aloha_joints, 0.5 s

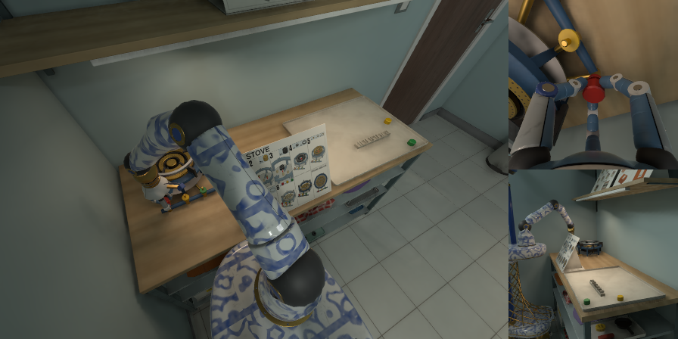R joints -12 51 22 91 -29 41 -74, 533 231 865, 6 -1 -100, -53 85 -4, 25, tips 0 -18 145, 18 9 144, -20 11 146. Torso joints 583. Base. Camera 7 117 1601, 55 -28 -79, -46 -89 0
[-0.204, 0.888, 0.385, 1.586, -0.507, 0.721, -1.300, 0.18, 0.000, -0.018, 0.145, 0.018, 0.009, 0.144, -0.020, 0.011, 0.146, 0.583, 0.000, 0.000, 0.000]

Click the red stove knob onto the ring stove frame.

[-0.213, 0.918, 0.374, 1.576, -0.518, 0.701, -1.292, 0.07, 0.000, -0.002, 0.137, -0.006, -0.002, 0.130, 0.007, -0.004, 0.129, 0.583, 0.000, 0.000, 0.000]
